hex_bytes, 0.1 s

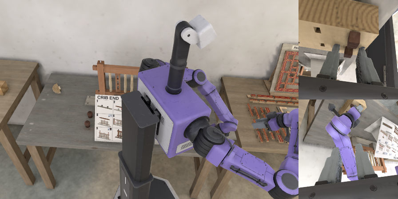R 604 894 788, -44 76 48, -73 1 -68, 28. L 410 1206 915, -64 77 2, -3 0 -100, 32. Base. Camera 1276, 5 69 72, 100 -7 0

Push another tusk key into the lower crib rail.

800800800800800800B4D800800800800800800FFF800800800
